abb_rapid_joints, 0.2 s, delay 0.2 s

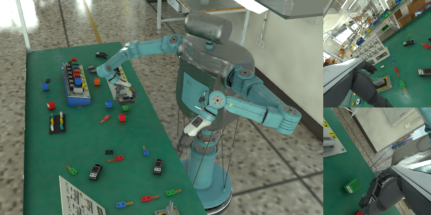R joints 54 61 -53 96 106 -107 -136, 364 -325 905, 7 24 -97, -96 26 0, 82, tips 16 -2 125, 21 95 125, 4 95 125. L joints 95 80 -74 131 70 -78 53, 440 320 1074, 0 0 -100, -100 -1 0, 96, tips 15 11 123, 21 -105 124, 4 -105 125. Torso joints 310. Base. Camera 1155 1035 1993, -49 -64 -59, -80 60 3
T_ROB_R: MoveAbsJ [53.9,61.1,-52.9,95.9,106.4,-107.2,-135.8], vmax, fine, tool0;
T_ROB_R: g_MoveTo 82.3;
T_ROB_R: Set_thumb [16.1,-2.1,124.8];
T_ROB_R: Set_index [21.1,95.2,125.4];
T_ROB_R: Set_middle [3.8,95.3,125.2];
T_ROB_L: MoveAbsJ [95.0,79.6,-74.2,131.1,69.5,-77.8,53.0], vmax, fine, tool0;
T_ROB_L: g_MoveTo 96.0;
T_ROB_L: Set_thumb [14.6,10.9,123.2];
T_ROB_L: Set_index [21.0,-104.9,124.4];
T_ROB_L: Set_middle [3.9,-105.0,125.3];
Set_torso [310.0];
Set_base [0.0,0.0,0.0];

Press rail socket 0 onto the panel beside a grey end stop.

T_ROB_R: MoveAbsJ [54.0,61.0,-52.8,96.1,106.5,-107.2,-135.5], vmax, fine, tool0;
T_ROB_R: g_MoveTo 67.5;
T_ROB_R: Set_thumb [15.9,20.8,125.8];
T_ROB_R: Set_index [20.7,78.4,126.4];
T_ROB_R: Set_middle [4.7,86.5,125.1];
T_ROB_L: MoveAbsJ [95.0,79.9,-74.2,131.1,69.6,-77.5,52.8], vmax, fine, tool0;
T_ROB_L: Set_thumb [14.1,11.6,122.9];
T_ROB_L: Set_index [21.0,-105.1,124.9];
T_ROB_L: Set_middle [3.9,-105.2,125.3];
Set_base [-40.0,-110.3,-1.9];
